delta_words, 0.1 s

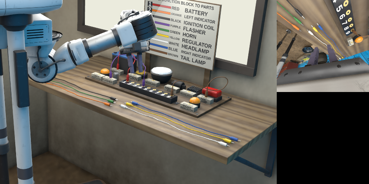R 21 570 1744, 18 91 -36, 89 0 45, 29. Base. Camera 727, 2 36 93, 100 -5 0

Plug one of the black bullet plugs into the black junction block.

R left 27 down 22 away 15 tipnear 6 ccw 6 tipright 3 B500500500
